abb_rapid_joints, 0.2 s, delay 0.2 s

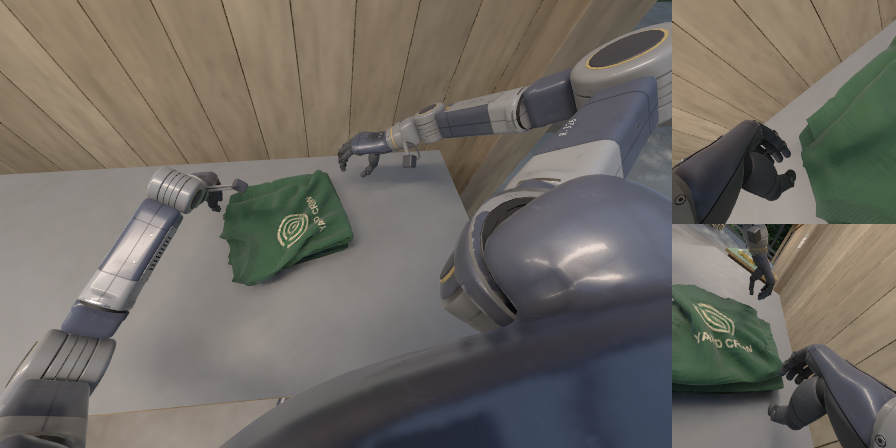R joints 65 99 -133 78 9 37 73, 521 -319 158, 18 21 -96, 63 73 28, 44, tips 15 18 125, 21 76 126, 4 77 125, -12 77 122, -28 79 109. L joints 20 52 -67 80 20 -70 32, 603 58 139, 9 10 -99, -96 26 -6, 19, tips 15 -31 123, 21 -64 125, 4 -65 125, -13 -67 122, -28 -69 109. Torso joints 641. Base. Head -28 58. Camera 95 -34 687, 46 -25 -85, -47 -88 0
T_ROB_R: MoveAbsJ [64.6,98.8,-132.7,78.1,9.1,36.8,72.7], vmax, fine, tool0;
T_ROB_R: g_MoveTo 43.6;
T_ROB_R: Set_thumb [15.1,17.6,124.6];
T_ROB_R: Set_index [21.0,75.7,125.7];
T_ROB_R: Set_middle [4.4,76.7,125.5];
T_ROB_R: Set_ring [-12.3,76.8,121.7];
T_ROB_R: Set_little [-27.6,79.2,108.9];
T_ROB_L: MoveAbsJ [20.3,51.5,-67.0,80.2,20.2,-70.1,32.5], vmax, fine, tool0;
T_ROB_L: g_MoveTo 18.6;
T_ROB_L: Set_thumb [15.3,-31.2,123.1];
T_ROB_L: Set_index [20.8,-64.4,124.6];
T_ROB_L: Set_middle [3.7,-65.2,124.7];
T_ROB_L: Set_ring [-13.0,-66.8,121.8];
T_ROB_L: Set_little [-27.8,-68.9,109.2];
Set_torso [641.0];
Set_base [0.0,0.0,0.0];
Set_head [-28.0,58.1];

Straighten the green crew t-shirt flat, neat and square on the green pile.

T_ROB_R: MoveAbsJ [55.2,97.4,-131.2,70.8,1.6,39.2,80.7], vmax, fine, tool0;
T_ROB_R: g_MoveTo 43.9;
T_ROB_R: Set_thumb [15.2,17.3,124.6];
T_ROB_R: Set_middle [4.4,77.0,125.0];
T_ROB_R: Set_ring [-12.3,77.3,121.7];
T_ROB_R: Set_little [-27.5,79.0,108.9];
T_ROB_L: MoveAbsJ [16.4,51.9,-67.5,76.2,16.9,-71.2,36.4], vmax, fine, tool0;
T_ROB_L: g_MoveTo 23.5;
T_ROB_L: Set_thumb [15.4,-27.4,123.8];
T_ROB_L: Set_index [20.8,-66.5,125.0];
T_ROB_L: Set_middle [3.5,-66.0,124.9];
T_ROB_L: Set_little [-27.6,-69.3,109.2];
Set_torso [642.4];
Set_base [0.0,0.1,0.0];
Set_head [-27.9,58.1];
